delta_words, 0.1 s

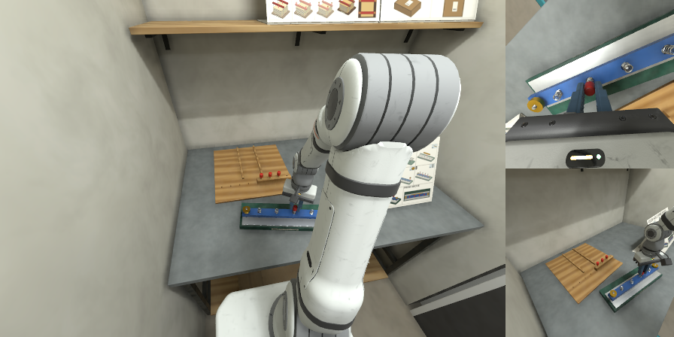R 167 592 429, 1 100 -1, -93 1 36, 17. Base. Camera 692, 0 67 74, 100 0 0

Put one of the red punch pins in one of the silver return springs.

R down 2 close 9 B500500500
